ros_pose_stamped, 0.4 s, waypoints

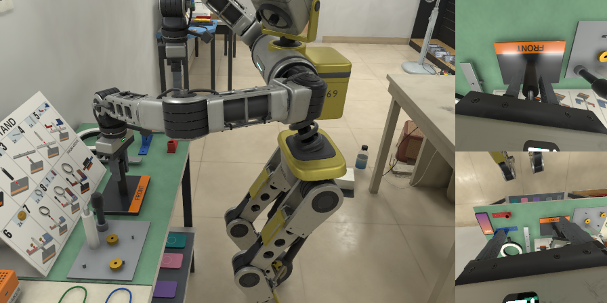R 341 21 1092, 0 0 -100, 0 100 0, 110. L 509 125 885, 0 0 -100, 38 93 1, 34. Base. Camera 324 1006 1472, -11 -85 -52, -99 12 1
right_pose: {position: {x: 0.3411, y: 0.0215, z: 1.0924}, orientation: {x: 0.000, y: -1.000, z: 0.000, w: 0.001}}
right_gripper: {position: 0.1100}
left_pose: {position: {x: 0.5094, y: 0.1251, z: 0.8852}, orientation: {x: 0.193, y: 0.981, z: 0.003, w: 0.002}}
left_gripper: {position: 0.0338}
base: {forward: 0.0000, left: 0.0000, turn_left: 0.000}

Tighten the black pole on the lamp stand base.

right_pose: {position: {x: 0.3410, y: 0.0215, z: 1.0932}, orientation: {x: 0.000, y: -1.000, z: 0.000, w: 0.000}}
left_pose: {position: {x: 0.5093, y: 0.1254, z: 0.8864}, orientation: {x: -0.248, y: 0.969, z: 0.001, w: -0.002}}
